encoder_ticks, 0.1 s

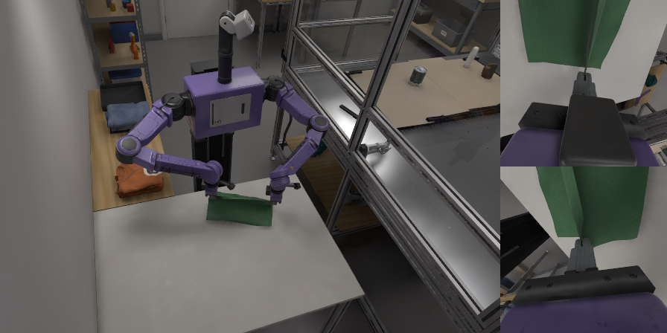R joints 83 57 75 125 60 88 -20, 342 -161 63, -18 9 -98, 87 -46 -21, 2. L joints 77 26 86 88 -59 -110 -20, 474 89 65, -18 10 -98, -87 46 20, 2. Torso joints 757. Base. Camera 1357 -528 1329, -63 34 -70, 41 91 7
2988,2699,2897,3475,2735,3046,1818,2,2927,2348,3032,3049,1372,799,1819,2,757,0,0,2048

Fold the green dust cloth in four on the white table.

2986,2700,2896,3477,2734,3044,1819,0,2925,2348,3031,3047,1377,799,1815,0,757,0,0,2048
